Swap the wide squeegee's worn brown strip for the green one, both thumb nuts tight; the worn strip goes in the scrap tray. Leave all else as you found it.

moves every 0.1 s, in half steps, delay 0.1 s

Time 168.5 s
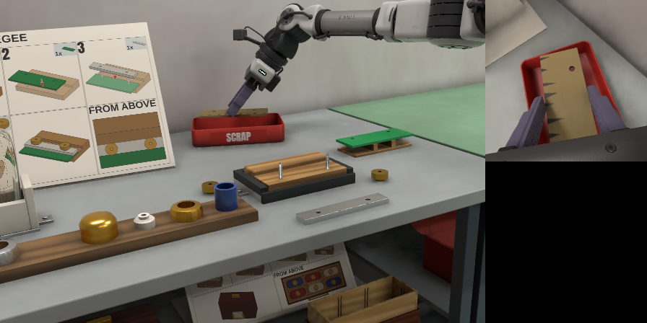C519 R490574544437578502504500600054e584523473

R502558501
R500536500501500498500
R500518500501500498510
hold
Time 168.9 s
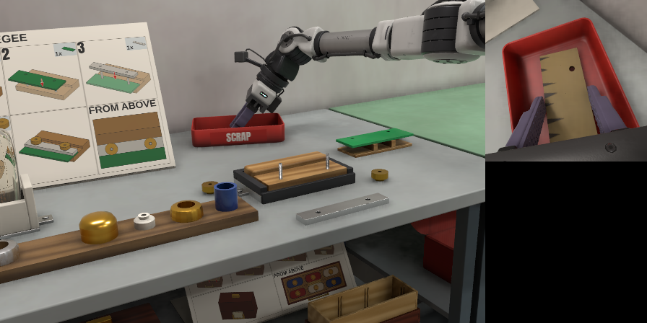C519 R490583544437578502504500600054e582526472

hold
hold
hold
hold
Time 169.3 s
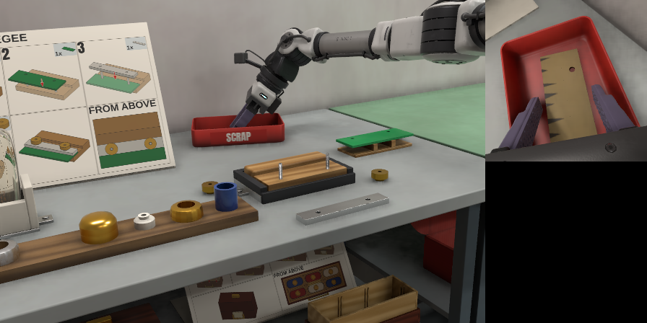C519 R490583544437578503504500600064e582527472

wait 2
R500488500
R500472500
R502444501
R503422499
R508404495
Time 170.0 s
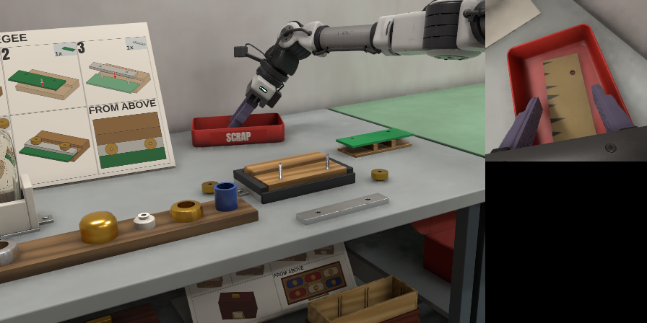C519 R490576544437578503504500600064e585522473

R520402491499496502504
R551430477498490503500
R583464463500482504500
R604492455499480506500
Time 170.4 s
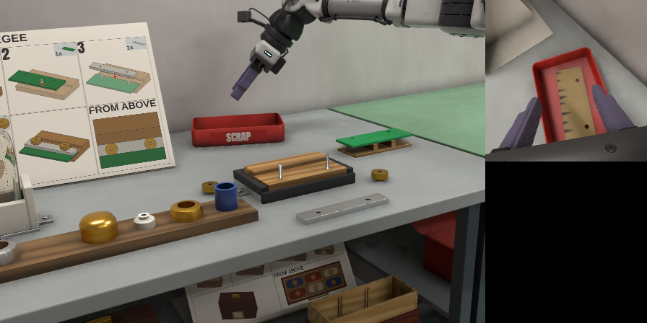C519 R494560542437577501501500600064e593517475

R607498454499478506500
R606502451496478507500
R606500451497476505500
R606502451499476506500
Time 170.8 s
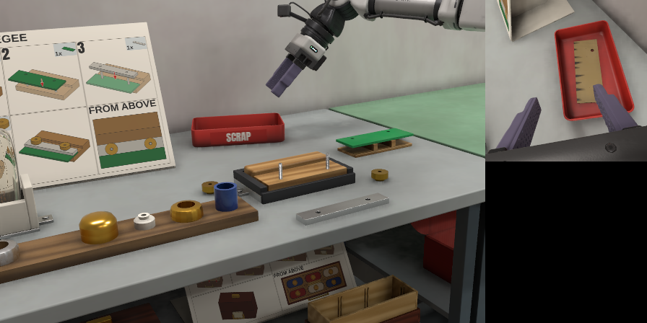C519 R518559532434574490486500599068e622522472

R606500451499478506500
R606502451496478507500
R608500452496478507500
R608502452496478507500
